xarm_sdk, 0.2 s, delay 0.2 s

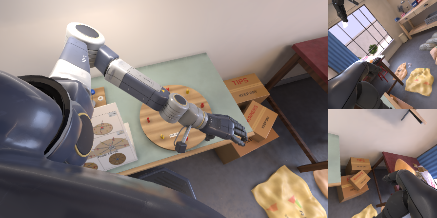R 363 -402 1252, 0 0 -100, 100 0 0, 96, tips 15 -12 123, 21 106 124, 4 106 125, -13 107 122, -28 104 102. L 326 -96 966, 12 -40 -91, -17 89 -42, 96, tips 15 12 123, 21 -106 124, 4 -106 125, -13 -107 122, -28 -104 102. Base. Head 25 62. Camera 91 26 1506, 42 20 -88, 42 -91 0
right.set_servo_cartesian([362.6, -401.9, 1252.1, -179.9, -0.2, 90.0])
right.set_gripper_position(850)
right.move_thumb(14.9, -12.1, 123.1)
right.move_index(21.1, 105.7, 124.2)
right.move_middle(3.9, 106.3, 125.3)
right.move_ring(-12.5, 106.7, 121.6)
right.move_little(-28.1, 104.4, 102.2)
left.set_servo_cartesian([326.3, -95.6, 966.2, -155.3, 2.4, -168.3])
left.set_gripper_position(850)
left.move_thumb(15.1, 12.0, 123.1)
left.move_index(21.1, -105.7, 124.2)
left.move_middle(4.0, -106.2, 125.3)
left.move_ring(-12.5, -106.9, 121.5)
left.move_little(-28.1, -104.4, 102.2)
base.move(0.0, 0.0, 0.0)
head.move(25.1, 62.0)

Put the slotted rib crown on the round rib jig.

right.set_servo_cartesian([362.5, -401.6, 1252.2, -179.9, -0.1, 90.0])
right.move_thumb(14.9, -12.0, 123.1)
left.set_servo_cartesian([410.2, -26.9, 1001.8, -148.4, 1.8, -162.5])
base.move(-0.1, 0.0, 0.0)
head.move(25.0, 61.9)
